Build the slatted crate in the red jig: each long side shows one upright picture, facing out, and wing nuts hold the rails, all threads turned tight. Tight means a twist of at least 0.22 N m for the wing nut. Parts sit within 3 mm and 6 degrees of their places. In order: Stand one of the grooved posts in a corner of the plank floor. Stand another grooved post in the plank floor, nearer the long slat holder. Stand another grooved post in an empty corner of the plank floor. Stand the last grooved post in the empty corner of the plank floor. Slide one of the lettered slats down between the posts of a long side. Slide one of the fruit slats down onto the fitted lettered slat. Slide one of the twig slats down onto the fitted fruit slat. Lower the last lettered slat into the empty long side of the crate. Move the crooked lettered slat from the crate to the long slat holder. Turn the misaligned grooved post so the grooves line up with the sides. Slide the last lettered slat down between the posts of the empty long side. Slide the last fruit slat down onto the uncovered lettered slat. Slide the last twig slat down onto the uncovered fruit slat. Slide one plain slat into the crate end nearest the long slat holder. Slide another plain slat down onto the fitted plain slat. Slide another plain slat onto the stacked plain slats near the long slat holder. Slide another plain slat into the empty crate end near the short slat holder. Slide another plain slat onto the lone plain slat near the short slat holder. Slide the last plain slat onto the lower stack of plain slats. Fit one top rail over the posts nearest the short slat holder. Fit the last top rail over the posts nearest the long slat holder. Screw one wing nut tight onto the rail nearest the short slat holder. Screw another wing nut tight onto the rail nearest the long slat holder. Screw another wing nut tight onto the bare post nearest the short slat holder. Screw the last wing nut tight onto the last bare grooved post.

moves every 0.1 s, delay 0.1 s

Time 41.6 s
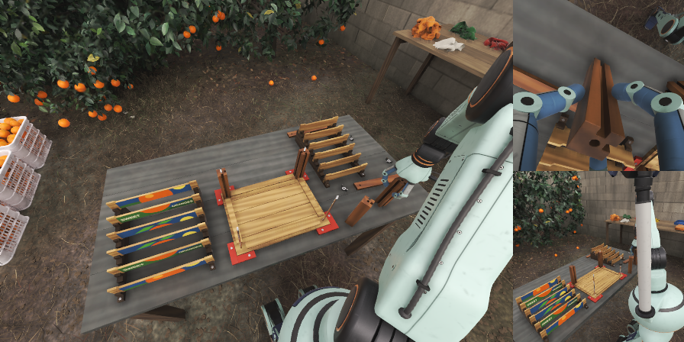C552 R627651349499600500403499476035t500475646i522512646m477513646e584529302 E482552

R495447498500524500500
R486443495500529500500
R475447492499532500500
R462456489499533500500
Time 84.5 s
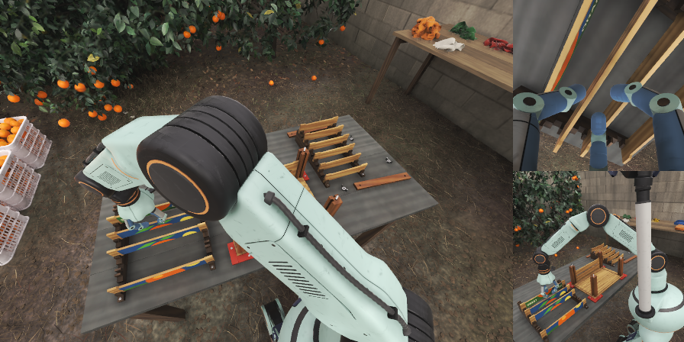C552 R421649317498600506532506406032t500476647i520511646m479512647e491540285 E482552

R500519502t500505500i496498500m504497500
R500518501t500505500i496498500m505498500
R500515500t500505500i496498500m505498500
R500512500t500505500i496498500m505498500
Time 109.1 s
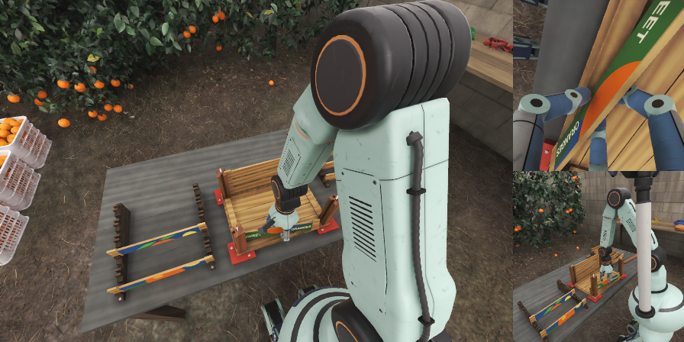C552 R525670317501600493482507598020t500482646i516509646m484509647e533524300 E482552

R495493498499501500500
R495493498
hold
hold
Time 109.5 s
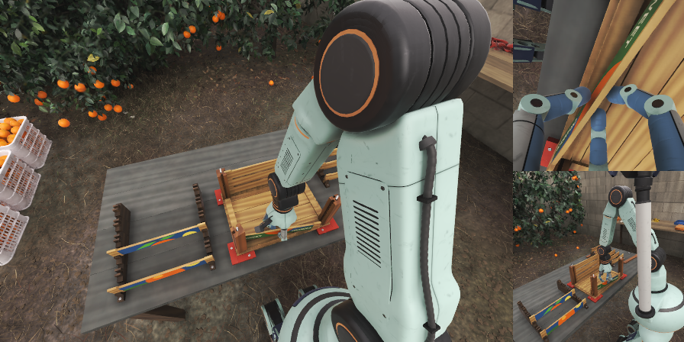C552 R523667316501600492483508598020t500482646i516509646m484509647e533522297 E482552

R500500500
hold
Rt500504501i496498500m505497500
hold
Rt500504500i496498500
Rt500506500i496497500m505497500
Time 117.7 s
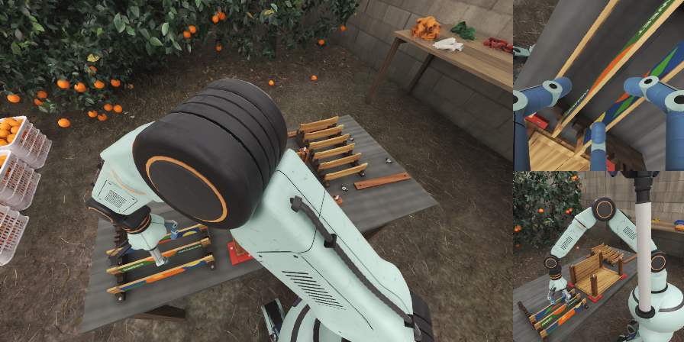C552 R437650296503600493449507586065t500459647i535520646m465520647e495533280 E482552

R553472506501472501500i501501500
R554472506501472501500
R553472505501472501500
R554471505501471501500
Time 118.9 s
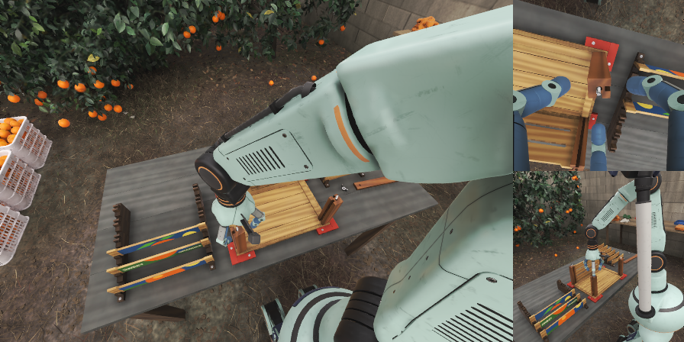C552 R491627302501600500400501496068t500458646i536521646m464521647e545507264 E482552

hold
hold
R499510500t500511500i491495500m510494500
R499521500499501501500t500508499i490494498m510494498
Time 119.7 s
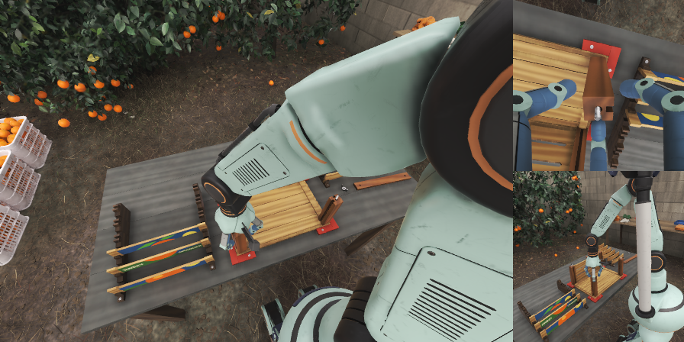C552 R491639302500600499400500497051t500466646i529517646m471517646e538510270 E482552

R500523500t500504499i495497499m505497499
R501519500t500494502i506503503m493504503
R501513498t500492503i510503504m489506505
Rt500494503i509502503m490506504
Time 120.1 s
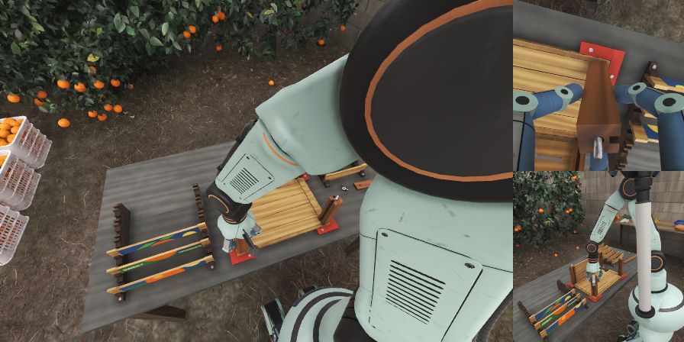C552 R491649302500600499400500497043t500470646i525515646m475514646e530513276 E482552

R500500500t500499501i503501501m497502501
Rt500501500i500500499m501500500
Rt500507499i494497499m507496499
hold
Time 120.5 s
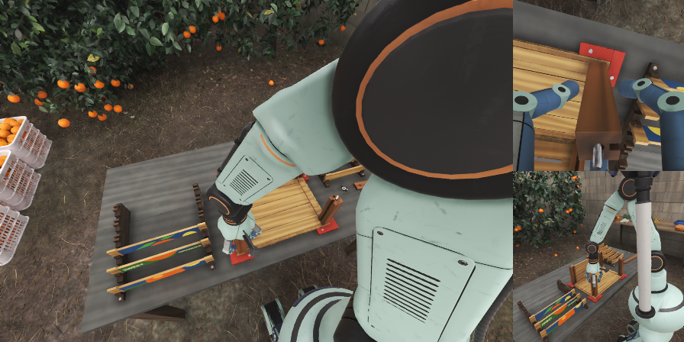C552 R491649302500600499400500497046t500469647i527515647m473516647e530513276 E482552

Rt500506500
Rt500505500i496498500m505497500
Rt500499500i496498500m505497500
Rt500502499i499499499m502499499
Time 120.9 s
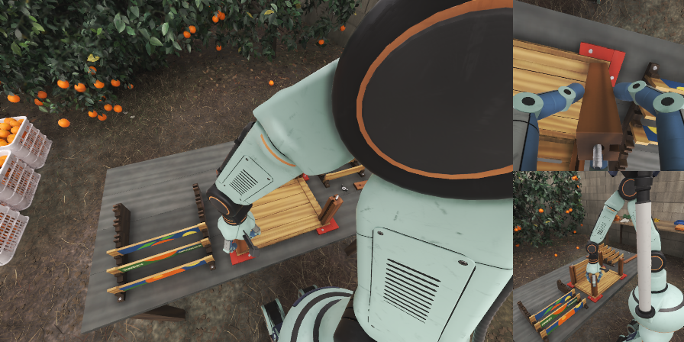C552 R491649302500600499400500497036t500474647i523513647m478513647e530513276 E482552

Rt500505498i495497498m505497498
Rm504498498
hold
Ri496496498m504498498
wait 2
R500498500500504500500
R500496500500510500500
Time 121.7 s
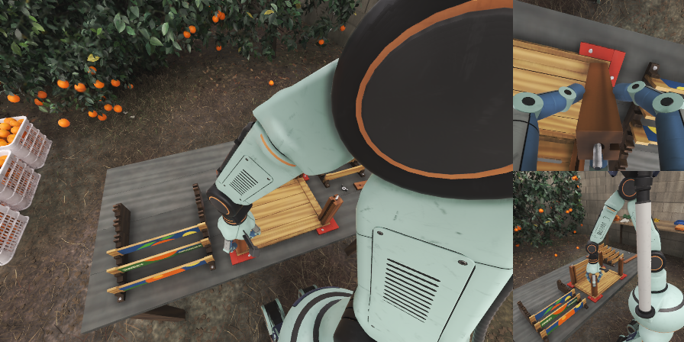C552 R491649302500600499400500498034t500475647i522513646m479512646e530513276 E482552

R500497500500522500500
R499499500500533500500
R499499500500538500500
R499499500500538500500
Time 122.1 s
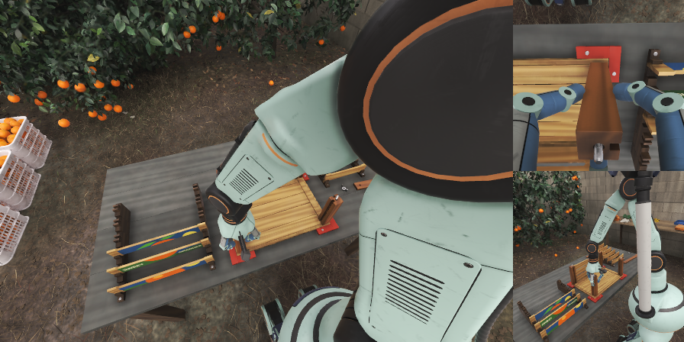C552 R491648302500600499404500528034t500475647i523513646m479512646e531513276 E482552

R499500500500539500500
R498500500500539500500
R498500500500539500500
R499500500500538500500
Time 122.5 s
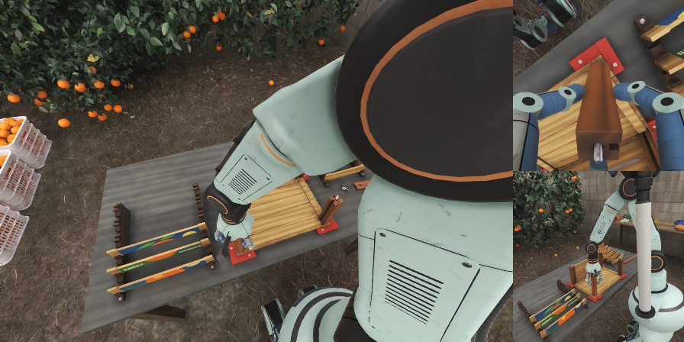C552 R490648302500600500441501581034t500475647i523513646m479512646e530513276 E482552

R499500500500538500500
R499500501500539500500
R499500501500538500500
R500500500500534500500
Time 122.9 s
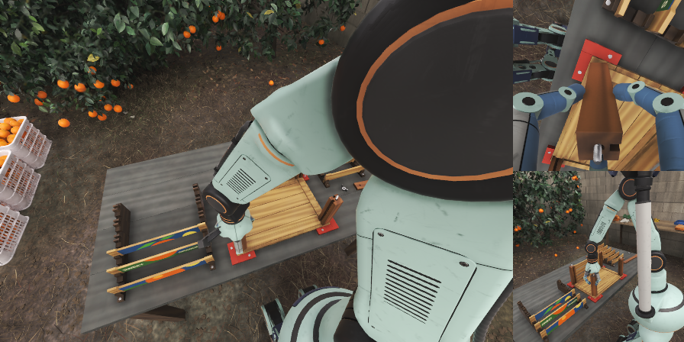C552 R490648303501600499495501600034t500475647i522513646m479512646e530513276 E482552

R500500500500520500500
R500499500500507500500
hold
hold
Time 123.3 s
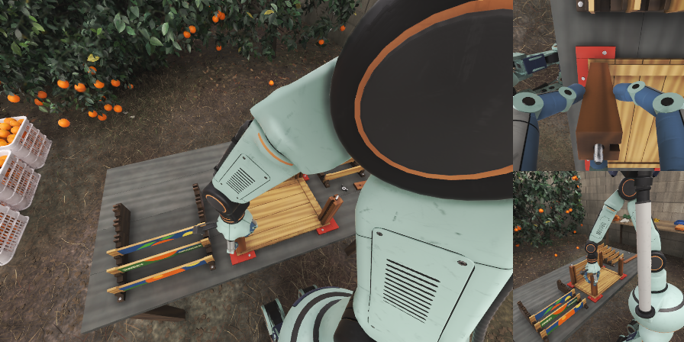C552 R490648303501600499520501598034t500475646i523513646m479512646e530513276 E482552

R500502500500499500500
R500503499500498500500
R500504499
R500504500
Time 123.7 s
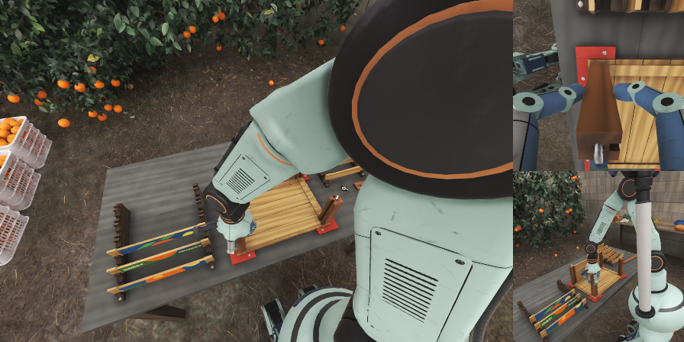C552 R490648303501600499518501598034t500475646i523513646m479512646e529513276 E482552

R500504500
R500504500
hold
R500501500i496495498m503498499
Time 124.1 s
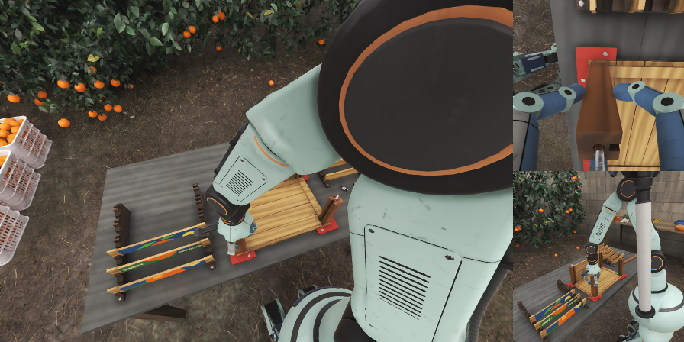C552 R490650303501600499518501598034t500475646i523513646m479512646e528514277 E482552

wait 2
Rt500503499i497496499m502499499
Rt500501500i499499500m501500500
Rt500499500i501501500m499501500
Rt500497500i503502500m497502500
Rt500495500i505502500m495503500
Rt500482500i516508500m485508500
Ri513507500m485508500
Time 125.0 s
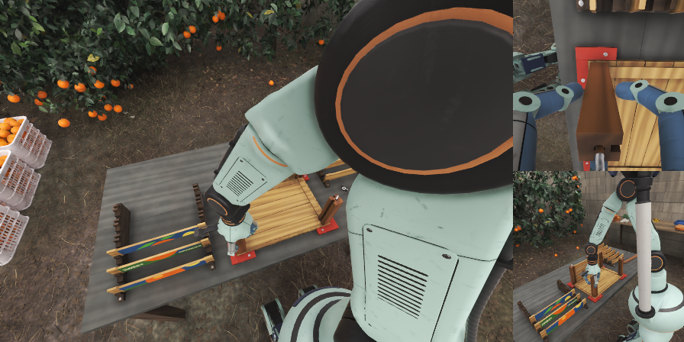C552 R490650303501600499518501598047t500468647i528516647m474516646e528514277 E482552

hold
hold
Rm498501500
hold
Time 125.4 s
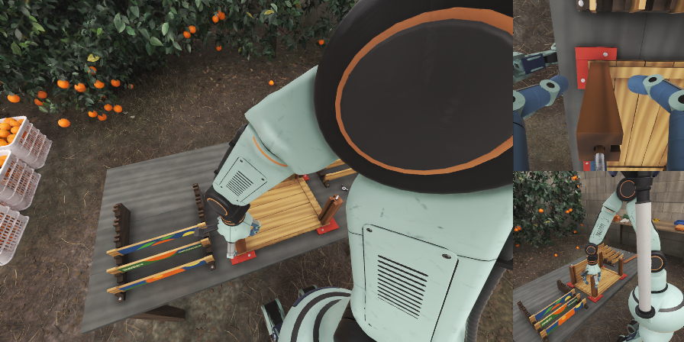C552 R490650303501600499518501598072t500456647i538522646m462522646e528514277 E482552

hold
R500487500t500505500i496498500m504498500
R500473500
R500464500t500505500i496498500m504498500
R500462500t500505500i496498500m504498500
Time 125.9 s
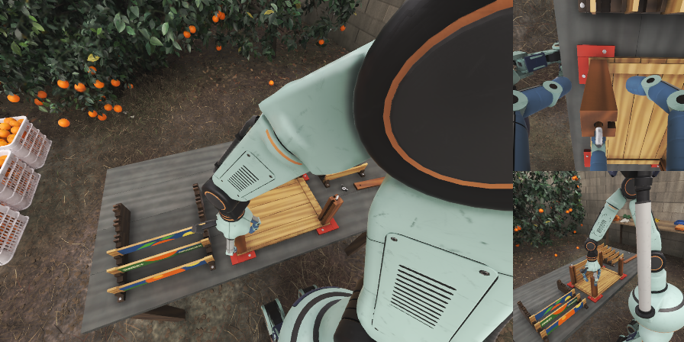C552 R490643303500600499518500598065t500460647i535520647m465520646e532512274 E482552

R500467500t500504499i496498499m504497499
R500478500t500512497i485491496m515491496
R500489500t500504499i495497499m505497499
Rt500510498i488493497m512493497
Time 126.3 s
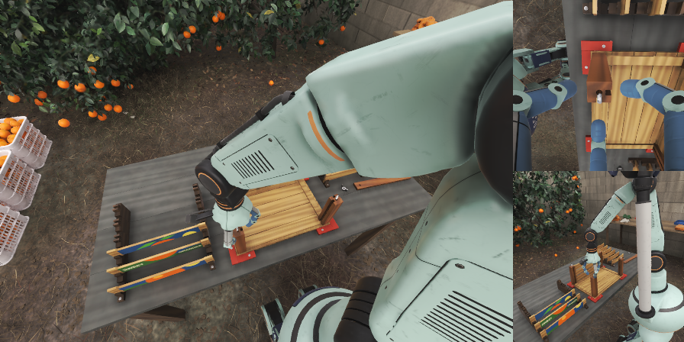C552 R490630303500600499518500598043t500470645i525514644m475514644e542508266 E482552

Rt500494502i506504502m494504502
hold
hold
R497488500499498500500t500506500i498499501m502499501
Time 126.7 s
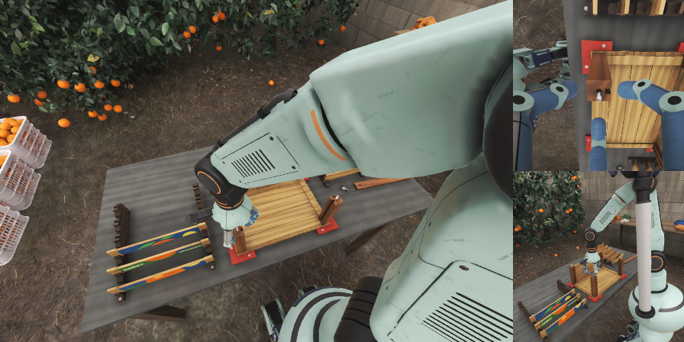C552 R490630303501600499518501598051t500465647i529517646m472517646e542508266 E482552

R492478499499494500500t500503499i497498499m503498499
R475488497499490500500t500514496i483490494m517490494
R456507495498488499500t500505500i496498500m504498500
R445521494498488499500t500503501i499499501
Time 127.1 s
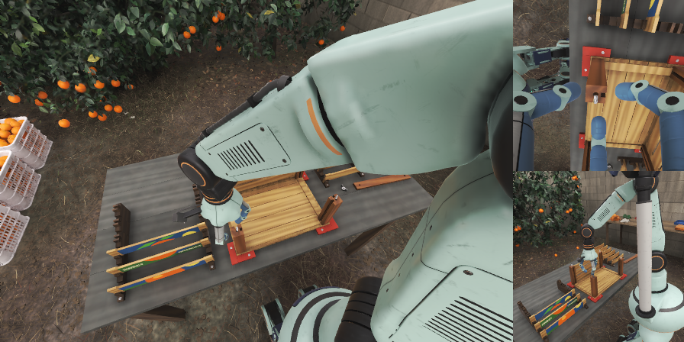C552 R482625302501600498508502600035t500473645i521512644m479512644e541508266 E482552

R443527493498488500500t500500502i501501503m498501503
R445529492498488501500t500505498i493496498m506496498
R445530493498488501500t500517493i478487489m522487489
R444530493498488501500t500504499i495497498m505497498
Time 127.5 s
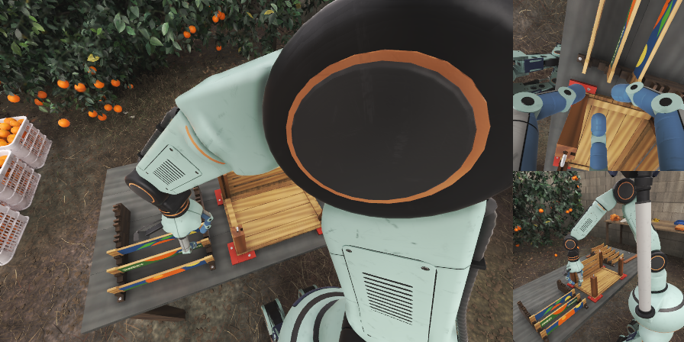C552 R455638298503600495487505599021t500480644i515509643m484509643e514519277 E482552

R445530493499488501500t500509497i490494495m511494495
R449528494499489502500t500491505i512507507m488507507
R454526495498490502500m490506505
R469521497499494501500
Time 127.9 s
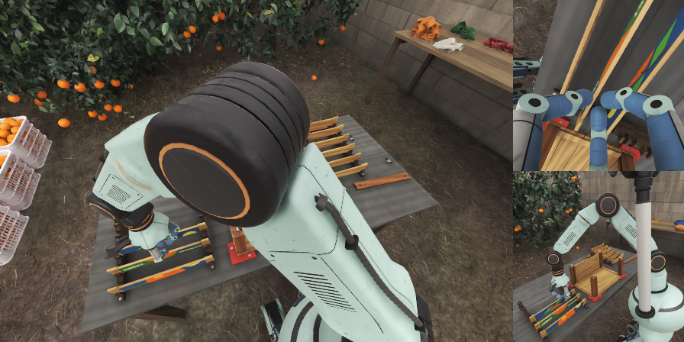C552 R434650295504600493471508595022t500480646i516509645m484509645e496533280 E482552

R484517498500497501500
R495510499i502501500
R499503500
hold
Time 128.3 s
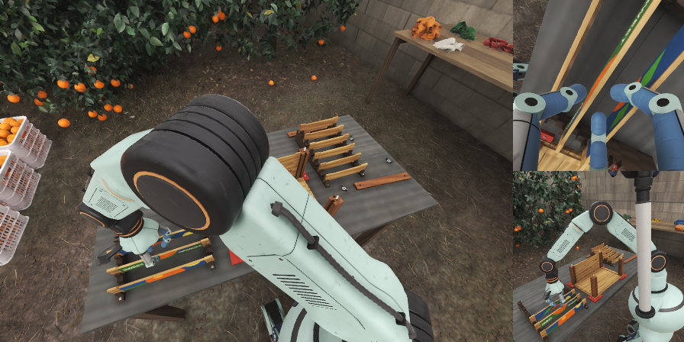C552 R429655295503600493468508594031t500476647i520512647m480512646e491537280 E482552

hold
R500508501t500506499i496498500m503498500
R499515501
R499518500i496498500m503498500
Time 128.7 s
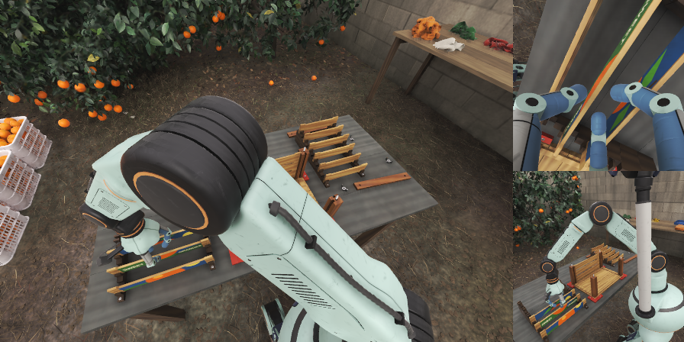C552 R429657295503600493468508594028t500479647i519511647m481511646e491537281 E482552

R499517500t500504500i496497500m504498500
R501516500t500504500i496497500m503498500
R500512500i496497500m504498500
R500507500t500504500i496498500m504498500
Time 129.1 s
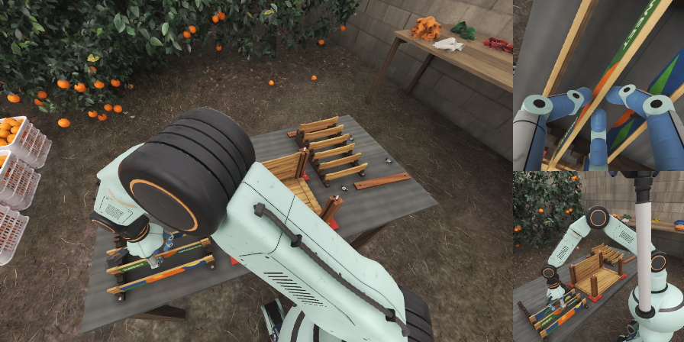C552 R429665295503600493468508595016t500485646i514508647m485509646e487542282 E482552

Rt500504500i496498500m504498500
Ri495497500m504498500
Rt500499500i500499500m504497500
Rt500498500m504497500
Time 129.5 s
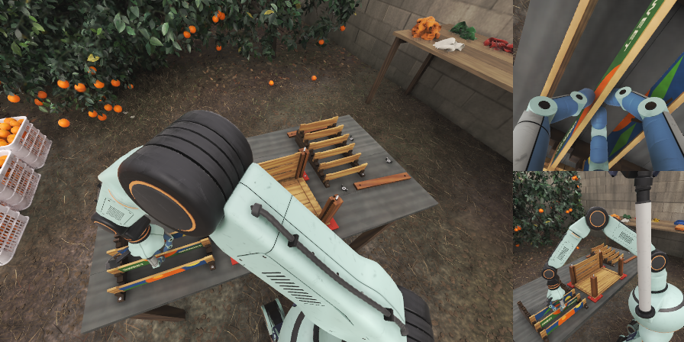C552 R429665295503600493468508595011t500487647i511507647m489507647e487542282 E482552

Ri501500499m504497500
Rm505497500
Rm505496500
R500498500t500502500i499499500m502498499
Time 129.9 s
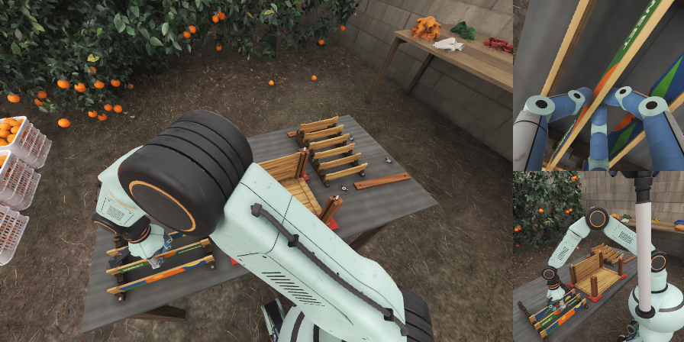C552 R429665295503600493468508595010t500485647i512507647m492506648e487542282 E482552

R500487500t500507497i493496497m507495495
R504475501t500512495i487493493m512492491
R519469507t500514492i484491490m515490488
R535468514t500513493i487492491
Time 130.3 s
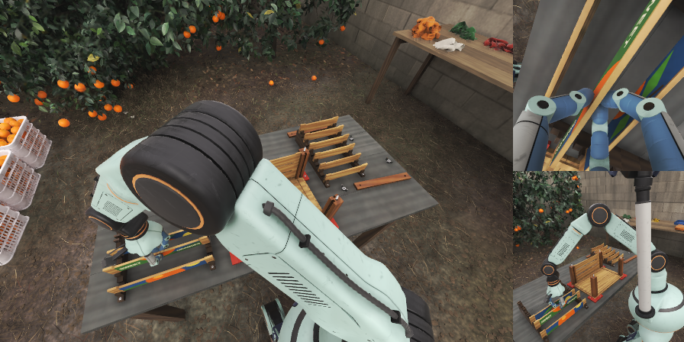C552 R432656296503600493468507594003t500487646i507505645m496505646e493536281 E482552

R547470518500500500500t500513493i487492492m514490490
R552472519
R553473519
R554473519
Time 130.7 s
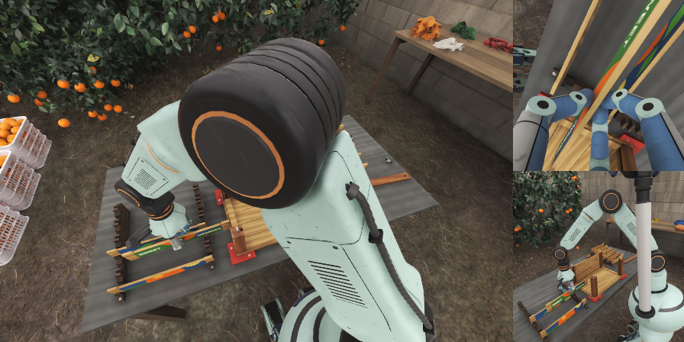C552 R454644304502600493468507594003t500487646i507505645m496505645e511523281 E482552

R554474517
R555474515
R556475513
R557475512
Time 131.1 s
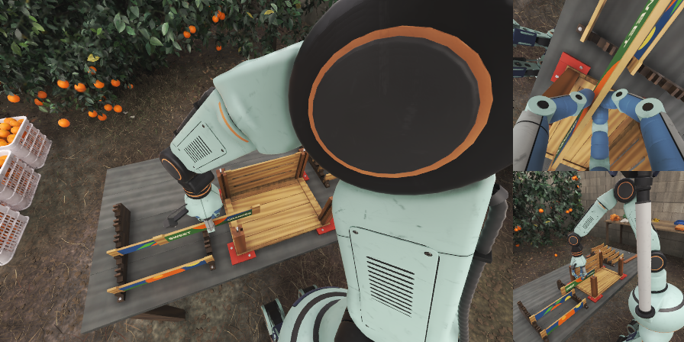C552 R474634310502600493468507594003t500487646i507505645m496505645e525515278 E482552

R557476509
R558477508
R559477507
R558477506
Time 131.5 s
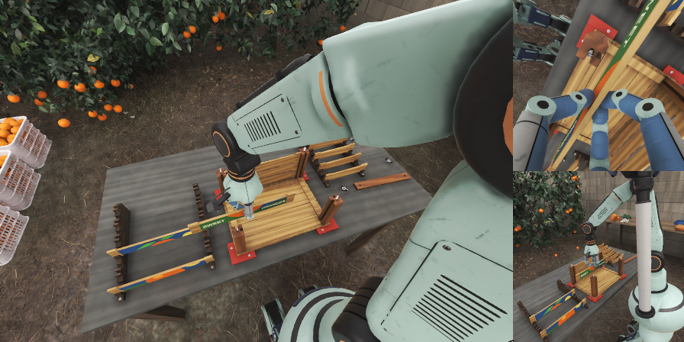C552 R499624314501600493468507594003t500487646i507505645m496505645e542509269 E482552

R558478506
R555483506
R543499505
R528516503
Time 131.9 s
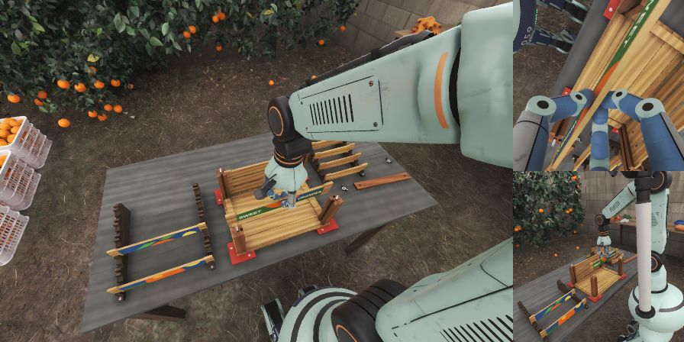C552 R524617317501600493468507595003t500487646i507505645m496505645e551506255 E482552

R513522503
R504520502500499499500
R501518500
R500515500
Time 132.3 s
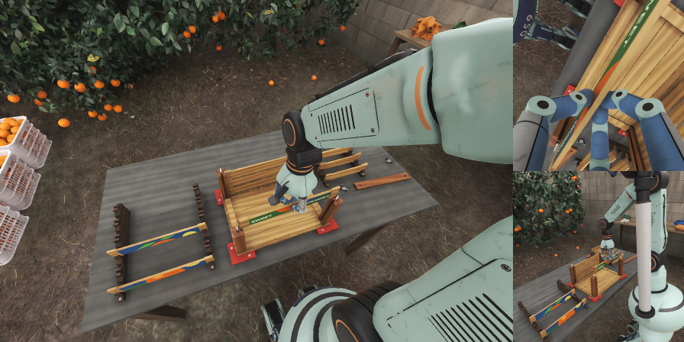C552 R528626317502600492467508594003t500487646i507505645m496505645e549507260 E482552

hold
R500502500
hold
hold
R500502501499502500500
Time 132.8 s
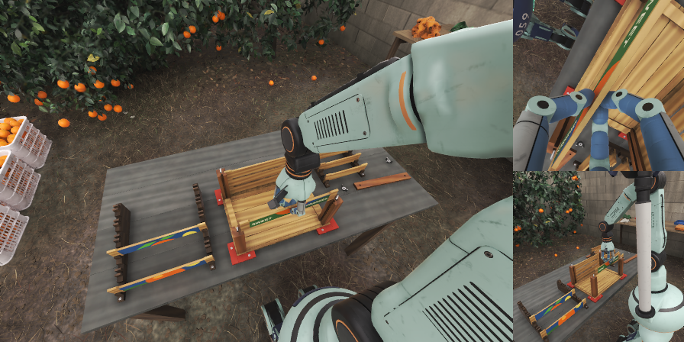C552 R528628317502600493467508594003t500487646i507505645m496505645e549507261 E482552

R501503501
R501502501499502501500
R501501500
R500503500
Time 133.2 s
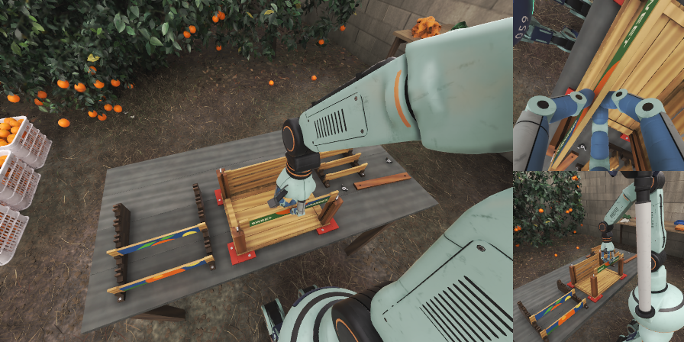C552 R528629317501600491470509595003t500487646i507505645m496505645e548507263 E482552

R500506500
R500507500
R500506500
hold
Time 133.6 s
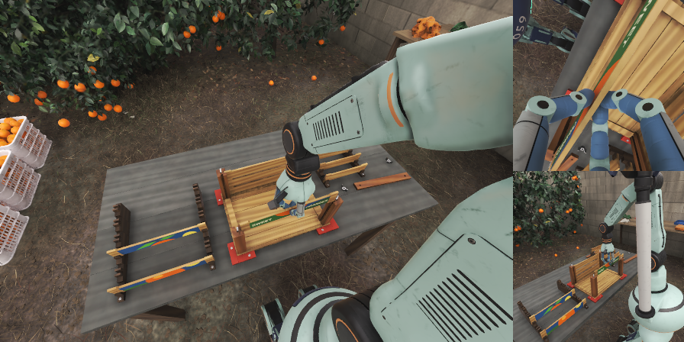C552 R528631317501600491470509595003t500487646i507505645m496505645e548507265 E482552

R500501500
hold
hold
R500494500
R500489500
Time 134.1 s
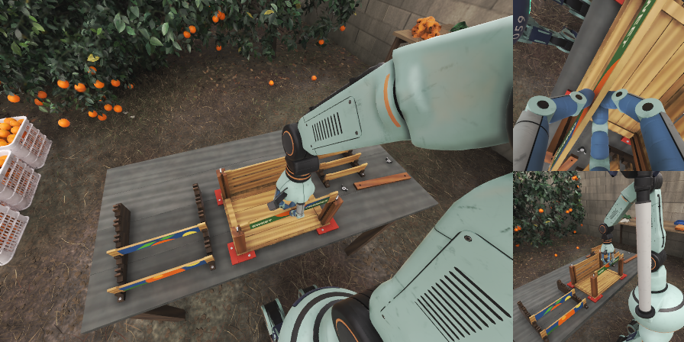C552 R528631317501600491470509595003t500487646i507505645m496505645e548507265 E482552

R500487500
R500488500
hold
R500498500
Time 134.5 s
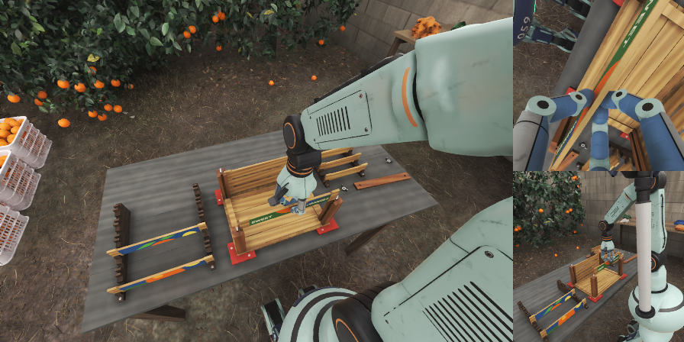C552 R528626317501600491470509595003t500487646i507505645m496505645e549507261 E482552

hold
hold
R500505500
R501509501499499500500
R501509501
